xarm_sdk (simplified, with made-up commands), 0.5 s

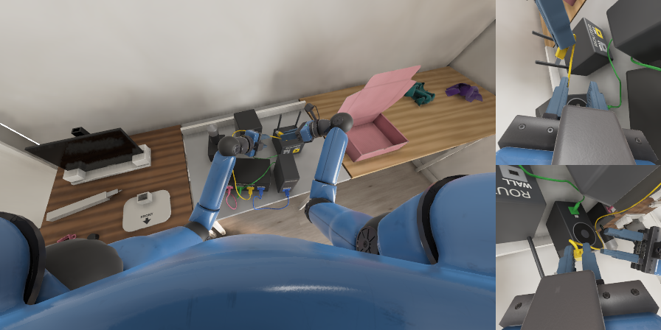R 555 -209 204, 32 71 -63, -76 59 27, 16. L 541 -116 196, 50 -66 -56, -55 26 -79, 33. Base. Camera 97 -6 780, 49 -4 -87, -8 -100 0
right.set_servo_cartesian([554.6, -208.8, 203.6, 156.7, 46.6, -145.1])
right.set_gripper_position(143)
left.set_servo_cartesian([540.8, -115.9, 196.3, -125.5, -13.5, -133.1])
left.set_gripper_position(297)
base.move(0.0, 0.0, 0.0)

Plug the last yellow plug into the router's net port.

right.set_servo_cartesian([539.0, -306.5, 153.0, 171.4, 37.6, -152.6])
right.set_gripper_position(0)
left.set_servo_cartesian([572.9, -192.9, 165.1, -149.3, -35.4, -110.2])
left.set_gripper_position(0)
base.move(-0.1, 0.0, 0.0)
